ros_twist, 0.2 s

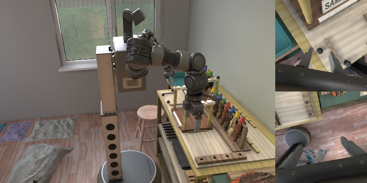R 269 -599 335, 0 0 -100, 0 -100 0, 110. L 456 327 84, 26 -27 -93, -71 -71 0, 46. Camera -79 -1394 931, 11 88 -46, 99 -14 -3

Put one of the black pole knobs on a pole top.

right_twist: {linear: {x: 0.000, y: 0.000, z: 0.000}, angular: {x: 0.00, y: 0.00, z: 0.00}}
right_gripper: {position: 0.110}
left_twist: {linear: {x: 0.005, y: -0.004, z: -0.081}, angular: {x: 0.00, y: 0.00, z: 0.00}}
left_gripper: {position: 0.046}
